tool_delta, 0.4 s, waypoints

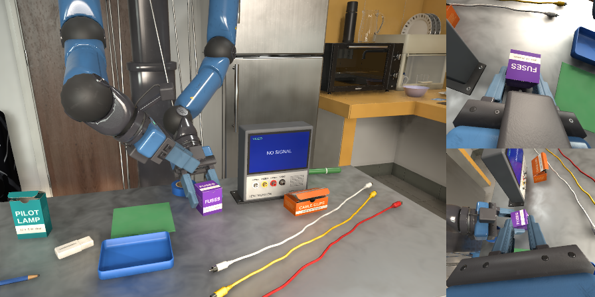R -70 231 603, 64 63 43, 45 14 -88, 27. L -38 343 656, 35 64 -68, -89 0 -46, 50. Base. Camera 366, 0 32 95, 100 0 0

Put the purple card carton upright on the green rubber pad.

R500499500500499500500 L519511484500500499498 B500500500
